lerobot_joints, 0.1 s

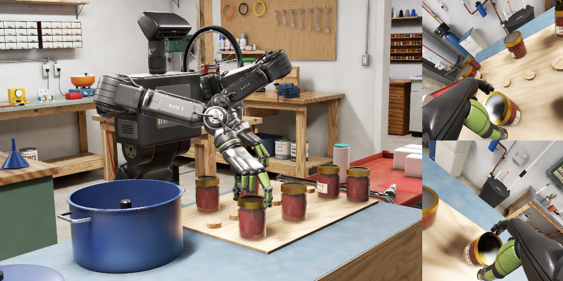R joints 104 38 -117 77 76 -47 50, 649 -243 989, 0 -1 -100, 100 -1 0, 85, tips 15 -4 124, 24 97 125, 6 97 125, -10 40 65, -21 39 58. L joints 110 14 -113 122 67 -87 130, 407 32 991, 0 -1 -100, -94 -34 0, 85, tips 15 3 124, 23 -97 125, 7 -97 125, -10 -40 65, -21 -39 59. Torso joints 449. Base. Camera 1518 -1282 1383, -69 71 -17, 72 69 -3
{"right_j1.pos": 103.6, "right_j2.pos": 37.6, "right_j3.pos": -117.3, "right_j4.pos": 76.9, "right_j5.pos": 76.3, "right_j6.pos": -46.7, "right_j7.pos": 49.7, "right_grip.pos": 89, "right_thumb_x.pos": 15.2, "right_thumb_y.pos": -3.5, "right_thumb_z.pos": 124.3, "right_index_x.pos": 23.7, "right_index_y.pos": 96.7, "right_index_z.pos": 125.4, "right_middle_x.pos": 5.9, "right_middle_y.pos": 97.2, "right_middle_z.pos": 125.3, "right_ring_x.pos": -9.6, "right_ring_y.pos": 40.0, "right_ring_z.pos": 65.0, "right_little_x.pos": -21.0, "right_little_y.pos": 38.5, "right_little_z.pos": 58.2, "left_j1.pos": 109.9, "left_j2.pos": 14.4, "left_j3.pos": -112.7, "left_j4.pos": 121.8, "left_j5.pos": 67.1, "left_j6.pos": -87.0, "left_j7.pos": 129.6, "left_grip.pos": 88, "left_thumb_x.pos": 14.5, "left_thumb_y.pos": 3.1, "left_thumb_z.pos": 124.3, "left_index_x.pos": 23.4, "left_index_y.pos": -96.5, "left_index_z.pos": 125.3, "left_middle_x.pos": 6.6, "left_middle_y.pos": -97.0, "left_middle_z.pos": 125.3, "left_ring_x.pos": -9.6, "left_ring_y.pos": -40.4, "left_ring_z.pos": 65.5, "left_little_x.pos": -21.2, "left_little_y.pos": -38.7, "left_little_z.pos": 59.4, "t1.pos": 448.6, "forward.pos": 0.0, "left.pos": 0.0, "turn_left.pos": 0.0}

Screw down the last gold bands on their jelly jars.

{"right_j1.pos": 100.3, "right_j2.pos": 40.4, "right_j3.pos": -112.1, "right_j4.pos": 72.9, "right_j5.pos": 89.9, "right_j6.pos": -41.9, "right_j7.pos": 19.6, "right_grip.pos": 89, "right_thumb_x.pos": 15.0, "right_thumb_y.pos": -3.5, "right_thumb_z.pos": 124.2, "right_index_x.pos": 23.7, "right_index_y.pos": 97.4, "right_index_z.pos": 125.4, "right_middle_x.pos": 5.8, "right_middle_y.pos": 97.6, "right_middle_z.pos": 125.3, "right_ring_x.pos": -9.7, "right_ring_y.pos": 40.2, "right_ring_z.pos": 65.5, "right_little_x.pos": -21.0, "right_little_y.pos": 38.5, "right_little_z.pos": 59.0, "left_j1.pos": 109.3, "left_j2.pos": 9.4, "left_j3.pos": -111.4, "left_j4.pos": 115.7, "left_j5.pos": 76.1, "left_j6.pos": -94.3, "left_j7.pos": 141.5, "left_grip.pos": 88, "left_thumb_x.pos": 14.7, "left_thumb_y.pos": 3.4, "left_thumb_z.pos": 124.2, "left_index_x.pos": 23.4, "left_index_y.pos": -96.6, "left_index_z.pos": 125.3, "left_middle_x.pos": 6.6, "left_middle_y.pos": -97.1, "left_middle_z.pos": 125.3, "left_ring_x.pos": -9.7, "left_ring_y.pos": -40.3, "left_ring_z.pos": 65.8, "left_little_x.pos": -20.7, "left_little_y.pos": -38.7, "left_little_z.pos": 59.6, "t1.pos": 447.2, "forward.pos": 0.0, "left.pos": -0.2, "turn_left.pos": 0.0}
